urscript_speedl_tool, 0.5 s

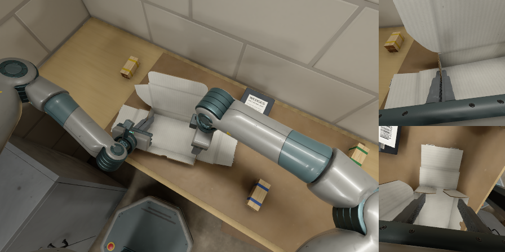R 25 649 202, -10 99 3, -30 0 -95, 88. L -170 729 311, 25 64 73, 94 0 -33, 2. Base. Camera 764, -1 93 36, 100 1 0

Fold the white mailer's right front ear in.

speedl(in_tool([0.006, 0.007, 0.023, 0.01, 0.01, -0.03]), a=5) # right
rq_move(56) # right
speedl(in_tool([0.000, 0.000, 0.000, 0.00, 0.00, 0.00]), a=5) # left
rq_move(249) # left
set_base([0.000, 0.000, 0.000])
